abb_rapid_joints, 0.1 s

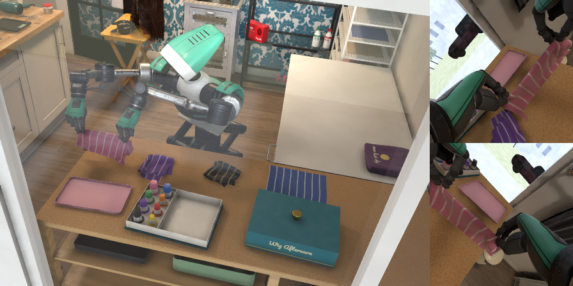R joints 116 39 -71 75 89 -74 -1, 691 -143 951, 3 1 -100, 78 62 3, 0, tips 17 43 123, 24 54 125, 6 53 124, -10 43 56, -22 42 51. L joints 135 27 -92 95 75 -88 75, 611 39 951, 2 1 -100, -99 -13 -2, 0, tips 15 -38 125, 25 -49 125, 7 -51 126, -10 -43 56, -22 -42 51. Torso joints 89. Base. Camera 1556 1143 1993, -67 -46 -59, -61 79 7
T_ROB_R: MoveAbsJ [116.1,38.5,-70.5,75.4,88.6,-74.2,-1.2], vmax, fine, tool0;
T_ROB_R: g_MoveTo 0.0;
T_ROB_R: Set_thumb [16.8,42.6,123.2];
T_ROB_R: Set_index [24.5,54.2,125.2];
T_ROB_R: Set_middle [6.5,52.6,124.0];
T_ROB_R: Set_ring [-10.5,43.2,55.9];
T_ROB_R: Set_little [-22.0,41.8,51.1];
T_ROB_L: MoveAbsJ [135.2,27.4,-92.3,95.2,75.4,-87.5,74.8], vmax, fine, tool0;
T_ROB_L: g_MoveTo 0.0;
T_ROB_L: Set_thumb [15.0,-38.4,125.2];
T_ROB_L: Set_index [25.0,-49.3,125.5];
T_ROB_L: Set_middle [7.0,-50.6,125.9];
T_ROB_L: Set_ring [-10.4,-42.7,55.9];
T_ROB_L: Set_little [-21.8,-41.6,50.7];
Set_torso [89.0];
Set_base [0.0,0.0,0.0];

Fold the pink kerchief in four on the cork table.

T_ROB_R: MoveAbsJ [114.4,40.1,-70.4,77.8,88.3,-72.6,-1.2], vmax, fine, tool0;
T_ROB_R: Set_thumb [17.3,58.1,116.8];
T_ROB_R: Set_index [21.6,44.9,121.2];
T_ROB_R: Set_middle [5.5,46.9,121.2];
T_ROB_R: Set_ring [-10.7,43.5,55.8];
T_ROB_R: Set_little [-21.4,41.5,51.4];
T_ROB_L: MoveAbsJ [134.3,27.6,-93.0,97.0,73.9,-87.3,76.9], vmax, fine, tool0;
T_ROB_L: Set_thumb [16.4,-56.0,118.8];
T_ROB_L: Set_index [21.9,-41.4,122.7];
T_ROB_L: Set_middle [5.9,-42.2,122.3];
T_ROB_L: Set_ring [-10.6,-43.0,55.7];
T_ROB_L: Set_little [-21.2,-41.2,51.1];
